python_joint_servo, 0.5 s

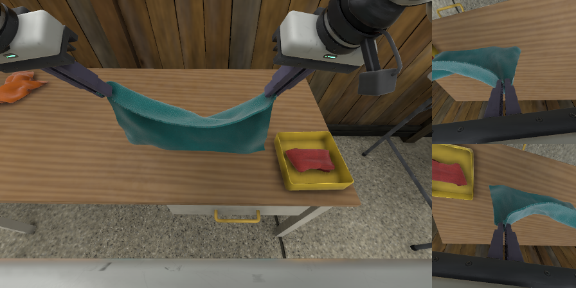R joints 82 42 -59 122 76 -97 71, 467 -121 1094, 42 20 -88, -9 98 18, 5. L joints 102 69 -81 122 90 -80 53, 467 244 1095, 43 -19 -88, 8 98 -18, 6. Torso joints 392. Base. Head 0 55. Camera 143 0 1351, 58 0 -81, 0 -100 0
right.servo_j([1.431, 0.736, -1.028, 2.125, 1.330, -1.695, 1.236])
right.gripper.move(0.005)
left.servo_j([1.775, 1.198, -1.422, 2.135, 1.572, -1.393, 0.923])
left.gripper.move(0.006)
torso.move(0.392)
base.move(0.000, 0.000, 0.000)
head.move(0.001, 0.952)

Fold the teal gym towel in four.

right.servo_j([1.433, 0.735, -1.028, 2.125, 1.329, -1.696, 1.238])
right.gripper.move(0.004)
left.servo_j([1.773, 1.197, -1.422, 2.131, 1.571, -1.392, 0.921])
left.gripper.move(0.004)
